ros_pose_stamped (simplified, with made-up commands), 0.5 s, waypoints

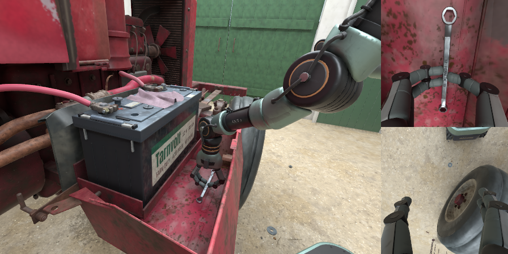R 544 -237 794, 0 0 -100, 0 100 0, 126, tips 0 -75 146, 12 74 147, -12 74 147. L 419 373 541, 0 -1 -100, -71 -71 1, 4, tips 0 12 130, 12 -9 131, -12 -9 131. Camera -60 674 1010, 83 -39 -40, -40 -92 6
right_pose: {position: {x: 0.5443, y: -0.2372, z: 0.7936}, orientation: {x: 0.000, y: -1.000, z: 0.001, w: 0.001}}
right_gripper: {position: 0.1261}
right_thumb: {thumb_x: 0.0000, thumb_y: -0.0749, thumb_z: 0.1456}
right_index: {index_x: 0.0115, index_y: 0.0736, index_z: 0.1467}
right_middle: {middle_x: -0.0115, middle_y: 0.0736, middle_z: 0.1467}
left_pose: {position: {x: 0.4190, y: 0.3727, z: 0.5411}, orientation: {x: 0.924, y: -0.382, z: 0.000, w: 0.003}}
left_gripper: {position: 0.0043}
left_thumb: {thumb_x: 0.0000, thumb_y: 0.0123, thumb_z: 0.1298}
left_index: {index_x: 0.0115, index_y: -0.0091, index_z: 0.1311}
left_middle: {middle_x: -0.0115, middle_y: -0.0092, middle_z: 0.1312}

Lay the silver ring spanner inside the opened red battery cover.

right_pose: {position: {x: 0.5440, y: -0.2373, z: 0.7934}, orientation: {x: 0.000, y: -1.000, z: 0.001, w: 0.001}}
left_pose: {position: {x: 0.4190, y: 0.3727, z: 0.5271}, orientation: {x: 0.924, y: -0.382, z: 0.003, w: 0.000}}
left_gripper: {position: 0.0000}
left_thumb: {thumb_x: 0.0000, thumb_y: 0.0056, thumb_z: 0.1252}
left_index: {index_x: 0.0115, index_y: -0.0042, index_z: 0.1284}
left_middle: {middle_x: -0.0115, middle_y: -0.0049, middle_z: 0.1288}
